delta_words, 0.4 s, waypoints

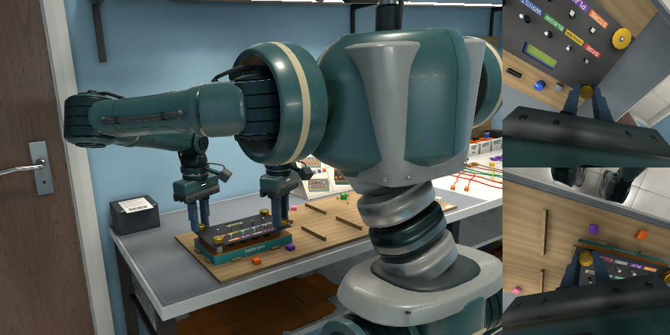R 52 376 975, -1 100 0, -55 0 -84, 23. L -149 375 970, 0 100 0, -64 0 -77, 23. Base. Camera 448, -1 24 97, 100 6 0

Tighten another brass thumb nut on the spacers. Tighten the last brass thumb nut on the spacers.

R cw 55 open 14 L left 2 cw 55 open 15 B500500500
